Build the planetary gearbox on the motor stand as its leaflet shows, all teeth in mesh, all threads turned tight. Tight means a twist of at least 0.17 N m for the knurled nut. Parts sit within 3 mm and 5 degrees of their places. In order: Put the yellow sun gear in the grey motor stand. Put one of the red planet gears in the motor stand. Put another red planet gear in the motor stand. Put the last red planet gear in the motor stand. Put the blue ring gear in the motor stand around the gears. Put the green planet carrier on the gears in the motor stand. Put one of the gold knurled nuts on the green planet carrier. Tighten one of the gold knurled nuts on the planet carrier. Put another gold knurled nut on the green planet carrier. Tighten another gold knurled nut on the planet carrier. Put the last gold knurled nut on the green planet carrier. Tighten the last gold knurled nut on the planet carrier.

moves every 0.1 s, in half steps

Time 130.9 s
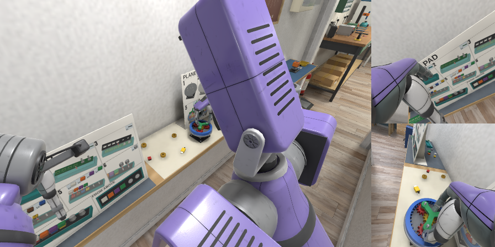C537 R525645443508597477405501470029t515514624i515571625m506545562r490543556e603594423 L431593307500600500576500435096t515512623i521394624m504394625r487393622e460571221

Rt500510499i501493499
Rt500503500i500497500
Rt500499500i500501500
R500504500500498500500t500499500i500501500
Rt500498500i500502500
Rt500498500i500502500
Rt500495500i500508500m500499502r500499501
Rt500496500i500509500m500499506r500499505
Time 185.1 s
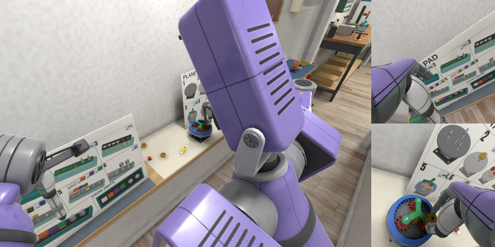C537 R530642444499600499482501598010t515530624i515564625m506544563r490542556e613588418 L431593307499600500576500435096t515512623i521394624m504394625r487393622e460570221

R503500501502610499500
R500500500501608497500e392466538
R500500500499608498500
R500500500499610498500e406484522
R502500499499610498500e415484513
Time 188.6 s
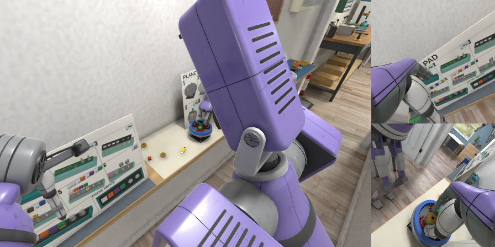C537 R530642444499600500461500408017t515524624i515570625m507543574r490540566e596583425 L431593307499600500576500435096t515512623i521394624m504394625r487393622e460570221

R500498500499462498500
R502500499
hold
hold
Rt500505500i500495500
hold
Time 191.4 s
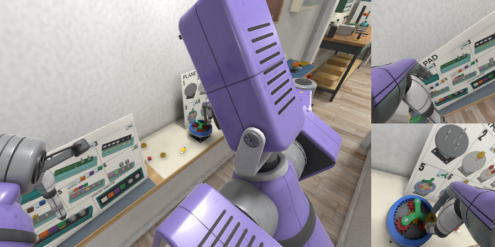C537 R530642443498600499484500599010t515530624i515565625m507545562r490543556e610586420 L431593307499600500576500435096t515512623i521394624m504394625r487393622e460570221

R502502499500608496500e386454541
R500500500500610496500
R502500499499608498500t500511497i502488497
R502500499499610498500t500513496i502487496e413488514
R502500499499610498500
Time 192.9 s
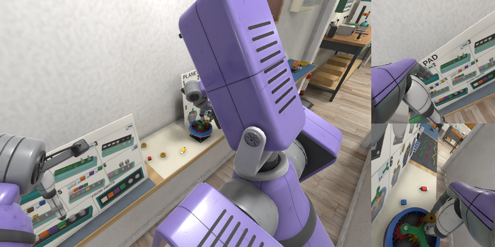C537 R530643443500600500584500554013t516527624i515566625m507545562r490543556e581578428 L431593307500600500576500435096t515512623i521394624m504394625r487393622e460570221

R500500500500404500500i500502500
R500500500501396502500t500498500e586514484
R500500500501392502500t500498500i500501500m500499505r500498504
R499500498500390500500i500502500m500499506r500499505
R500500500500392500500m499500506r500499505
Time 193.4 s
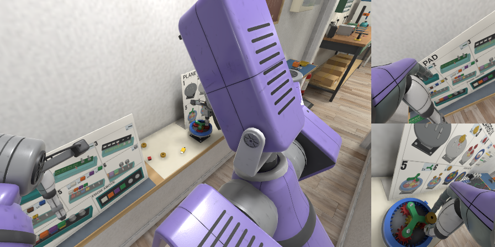C537 R530643443501600499505501600017t515525624i515568625m507544566r490541559e603583423 L431593307500600500576500435096t515512623i521394624m504394625r487393622e460571221

R500498500499394503500t500499500m499500506r500499506
R501498502499394503500m500500502r500499505
R501498502502396504500m500500502r500499504
R501500502502400504500m500500502r500500502
R500500500499408503500
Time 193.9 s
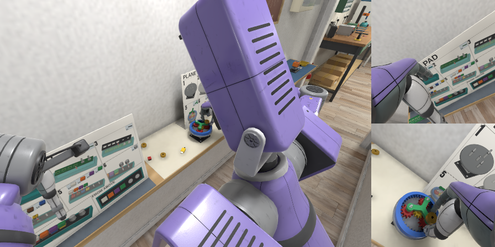C537 R530643443501600500421501562018t515524624i515570625m506544571r490540565e622592412 L431593307500600500576500435096t515512623i521394624m504394625r487393622e460571221

R499498503499410503500m500500502
R499498503499412503500m500500502
R499500503499408503500
R498500501498414501500
R498498501500446500500
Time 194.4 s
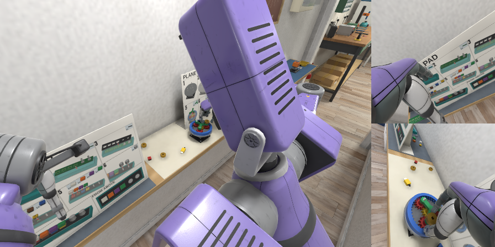C537 R530643443500600500400500491018t515524624i515569625m506544574r490540566e618590415 L431593307500600500576500435096t515512623i521394624m504394625r487393622e460570221

R498498501501480502500
hold
R500500500500500500500
hold
hold
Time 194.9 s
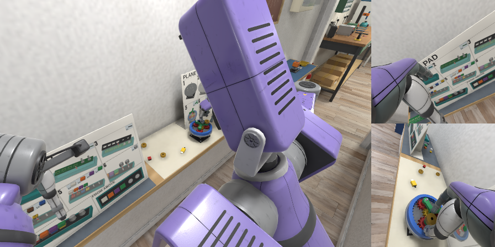C537 R530642443500600500403500475018t515524624i516570625m506544574r490540566e616589416 L431593307500600500576500435096t515512623i521394624m504394625r487393622e460570221

R501500502
hold
hold
hold
Rt500505500i499496500
hold
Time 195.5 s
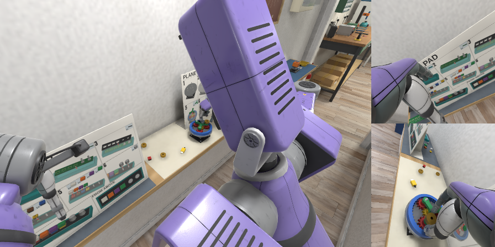C537 R530642444500600500403500475015t515526624i515568625m506544574r490540566e616589416 L431593307500600500576500435096t515512623i521394624m504394625r487393622e460570221

Ri500496500
Rt500504500i500495500
Rt500499500
Rt500502499i500498499
Rt501509498i502492498m500500498r500500499
Rt501516496i502486496m500500497r500500497
R500500500500520500500t501517495i502484495
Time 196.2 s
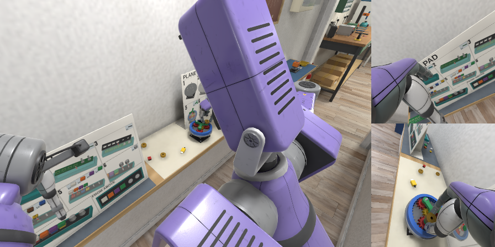C537 R530643444500600500403500477009t515530624i515564625m506544572r490540564e616589416 L431593307500600500576500435096t515512623i521394624m504394625r487393622e460570221

R500502500499558498500t501517495i502483495m500500497r500500497
R502500499499584498500t502517495m500500497r500500497
R502500499500590500500m500500497
R500502500501592502500m500500497r500500497e516512483
R500502500500592500500
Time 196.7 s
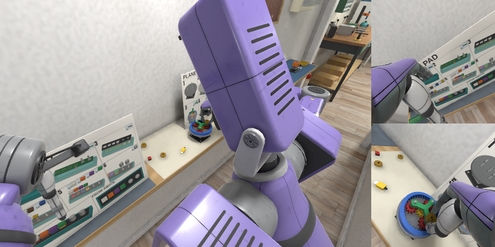C537 R530643443500600500414500550009t513530624i515564625m507544568r490541560e623592411 L431594307500600500576500435096t515512623i521394624m504394625r487393622e460571221

R502500499500594500500t504517495m500500497r500501497
R500500500500590500500
R501500502500560500500t505516495i503483494m500500497r500501498
hold
R500500500500506500500t506514496i502486495m500501498r500501499
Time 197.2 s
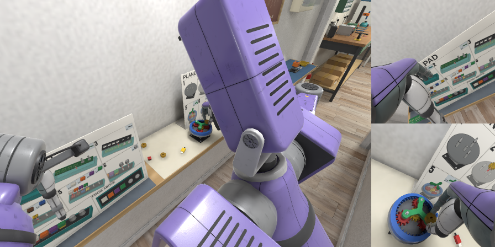C537 R530643444500600500450500587009t513530624i516564625m507544564r490542557e618591415 L431593307500600500576500435096t515512623i521394624m504394625r487393622e460571221

Rt506516495i502485495
Rt506517495i502484495r500501499
Rt507517495
hold
R500500500500498500500t504510498i501491498
R499500498500492500500t500501500i500499500
R499500498500480500500t500499500i500501500
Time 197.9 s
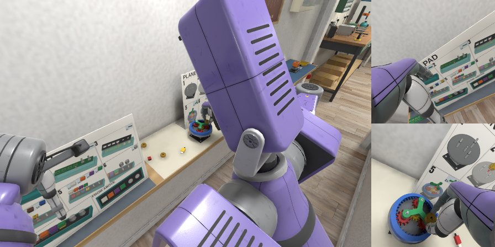C537 R530642444500600500448500586011t512530624i515565626m507545563r490543556e618591415 L431593307500600500576500435096t515512623i521394624m504394625r487393622e460571221

R500500500500464500500t500498500i500501500
R500500500500452500500i500501500
R499500498500444500500t500498500i500502500
R500502500500438500500t500497500i500504500
R500500500500436500500i500503500
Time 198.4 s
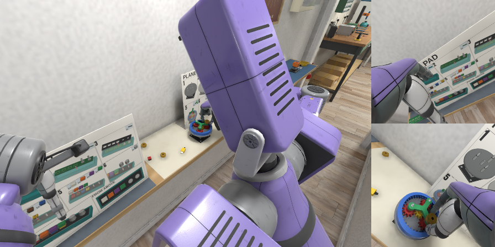C537 R530643443500600500416501555015t512527624i515568626m507545563r490543556e623592412 L431593307500600500576500435096t515512623i521394624m504394625r487393622e460571221

R500500500501448502500t501497500i500501500m500499504r500498504
R500500500501474502500t502498500m500500506r500499505
R500500500500492500500t502499500m500500506r500500506
Rt502500500m500500506r500499506
Rm500500502r500499505
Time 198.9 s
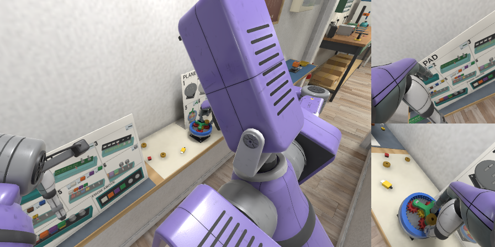C537 R530643443500600500406500533018t514524624i515569626m507545570r490542562e623592411 L431593307500600500576500435096t515512623i521394624m504394625r487393622e460571221

Rm500500502
R501500502m500500502
Rr500500501
hold
Rm499499501
hold
Rm500499501
Rt500505500i500494500m500500501
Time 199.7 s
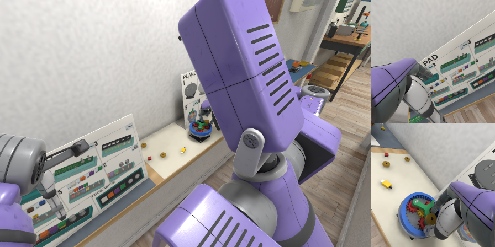C537 R530643443500600500406500533017t515524624i515569626m506543574r490541566e623592411 L431593307500600500576500435096t515512623i521394624m504394625r487393622e460571221

hold
Rt500505500i500494500
Rt500504500i500496500
Rt501511497i502487496m500500499r500500499
Rt502525491i504474489m500500497r500500497
Rt504536483i507463480
Ri507465482m500500497r500500497
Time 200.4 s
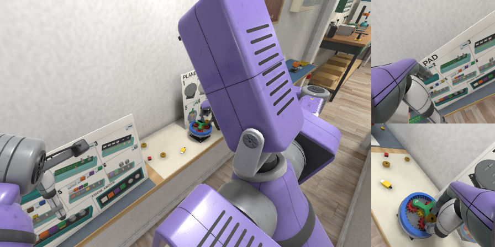C537 R530643443500600500406500533008t515530624i515562625m506544572r490541563e623592412 L431593307500600500576500435096t515512623i521394624m504394625r487393622e460571221

R500500500500512500500t504536484i507464482m500500497r500500497
R501500502500538500500m500500497
R503500501500556500500m500500497r500500497
R503500501500564500500
R504500503500564500500t509536484i506464481m500500497r500501497
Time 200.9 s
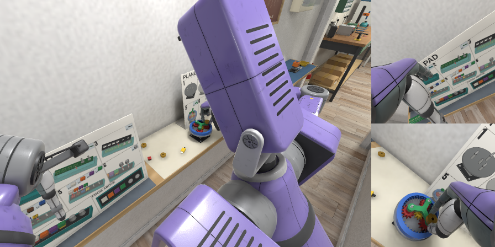C537 R529643443500600500427500568008t509530623i517562626m506544568r490541559e622592412 L431593307500600500576500435096t515512623i521394624m504394625r487393622e460571221

R506500504500566500500
R508500503499554498500t513535484m500500497r500501498
R508500503501530497500
Rt514536483m500501497r500501498
hold
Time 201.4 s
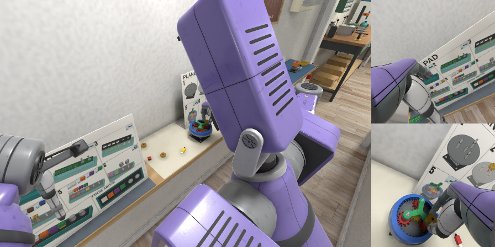C537 R529643443499600500450499587008t509530623i517562626m506545563r490542556e618591415 L431594307500600500576500435096t515512623i521394624m504394625r487393622e460571221

hold
R508500503499494498500t508521493i502479492
R507500501499486498500t500502500i500498500m500499501r500500501
R505500502499472498500t499499500i500501500
R505500502499458498500t499499500i500501500
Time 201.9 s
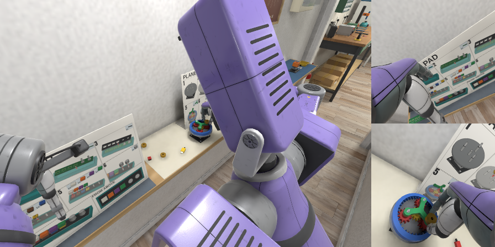C537 R530642443500600500441500581010t510529624i517564626m506544563r490543556e620591414 L431593307500600500576500435096t515512623i521394624m504394625r487393622e460571221

R503502501500446500500t499498499i500501499
R499500498500438500500t499497499i500501499
R497500499500434500500t501494500i499505499m500500504r500498503
R497500499498440501500t504496501m500500506r500498506
R498498501499464503500i498503500m500499507r500498506
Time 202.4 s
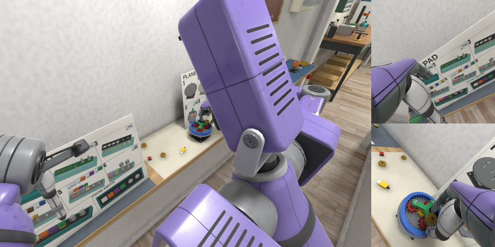C537 R530643443500600500407500535018t512524624i516570625m506544568r490541561e623591411 L431593307500600500576500435096t515512623i521394624m504394625r487393622e460571221

R500498500501488502500t504500501m500500506r500499506
Rm500500504
Ri500499500
Rt501504500i500497500m500500502r500500501
Rt501506500i500495500r500500501
Ri500495500
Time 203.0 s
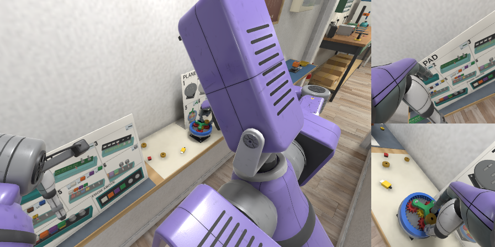C537 R530642443500600500406500533014t515527625i515568625m506543574r490540566e623591411 L431593307500600500576500435096t515512623i521394624m504394625r487393622e460571221

Rt500505500i500495500
Rt500500499i500495500
Rt500501500i500499500
Rt501515496i502486496m500500499r500500499
Rt503529489i504474489m500500497r500500497
R500500500500504500500t505538482i507465482
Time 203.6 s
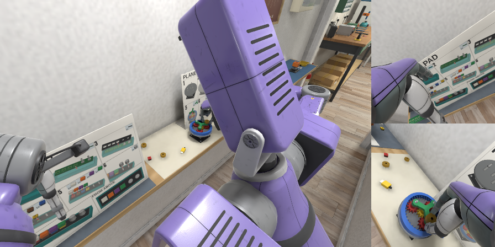C537 R530642443500600500406500533009t515530624i515564625m506543573r490540565e623591411 L431593307500600500576500435096t515512623i521394624m504394625r487393622e460571221

R500500500499526498500t505537483i507466483m500500497r500500497
R500500500499550498500t505537483i507466483m500500497r500500497
R503500501500562500500m500500497
R504500503500564500500t509537483m500500497r500500497
R506500504500566500500
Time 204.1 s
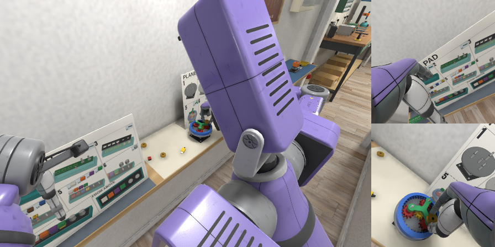C537 R529643443500600500427500569007t509531624i517563625m507543568r490540560e622591412 L431593307500600500576500435096t515512623i521394624m504394625r487393622e460571221

R507500505502562499500t513536483m500500497r500501497
R506500504500538500500
R505500502499516498500t514536483m500500497r500501498
hold
Rt512532486i505469486m500501498r500501499
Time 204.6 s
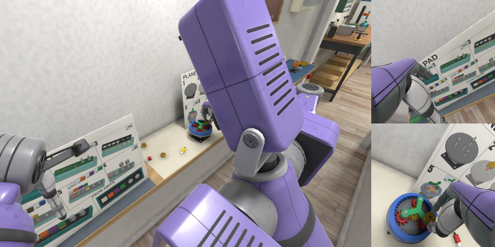C537 R531643444500600500451500587006t511532624i516563625m507543564r490541557e619591415 L431593307499600500576500435096t515512623i521394624m504394625r487393622e460571221

Rt509526490i504475490
R494500496t502509498i502491498m500500501
R490500494t497499500i500501500r500499501
R490500494t498499500i499502500
Rt499498500i500502500
